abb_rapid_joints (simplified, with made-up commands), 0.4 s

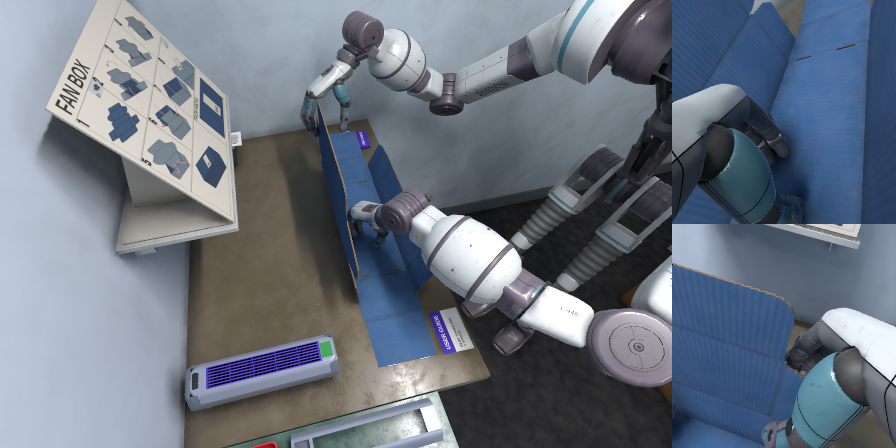R joints 25 42 30 119 54 -91 28, 581 -517 238, 11 33 -94, 95 -32 -1, 55, tips 21 21 153, 30 98 155, 6 96 155. L joints 83 11 -83 91 57 -54 5, 604 -274 23, -1 0 -100, -28 96 0, 50, tips 21 -23 153, 30 -93 155, 6 -93 154. Torso joints 474. Base. Camera 967 203 846, -29 -54 -79, -86 51 -3
T_ROB_R: MoveAbsJ [25.1,42.4,30.0,119.2,54.2,-91.4,27.6], v10, fine, tool0;
T_ROB_R: g_MoveTo 55.1;
T_ROB_R: Set_thumb [21.2,21.3,153.4];
T_ROB_R: Set_index [29.7,97.7,154.8];
T_ROB_R: Set_middle [5.9,95.8,154.9];
T_ROB_L: MoveAbsJ [82.7,11.1,-83.3,90.9,57.3,-53.6,4.9], v10, fine, tool0;
T_ROB_L: g_MoveTo 49.5;
T_ROB_L: Set_thumb [21.3,-23.2,153.4];
T_ROB_L: Set_index [29.5,-93.0,154.8];
T_ROB_L: Set_middle [5.8,-93.3,154.2];
Set_torso [474.2];
Set_base [0.0,0.0,0.0];

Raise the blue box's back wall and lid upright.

T_ROB_R: MoveAbsJ [32.5,45.8,18.2,128.0,44.2,-95.9,37.2], v300, fine, tool0;
T_ROB_R: g_MoveTo 6.5;
T_ROB_R: Set_thumb [24.0,55.7,144.9];
T_ROB_R: Set_index [29.9,74.7,150.7];
T_ROB_R: Set_middle [5.9,83.5,151.6];
T_ROB_L: MoveAbsJ [82.2,11.0,-83.7,90.5,56.5,-52.9,4.9], v20, fine, tool0;
T_ROB_L: g_MoveTo 48.3;
T_ROB_L: Set_thumb [21.3,-26.1,153.2];
T_ROB_L: Set_index [29.9,-95.0,155.0];
T_ROB_L: Set_middle [5.7,-93.5,154.2];
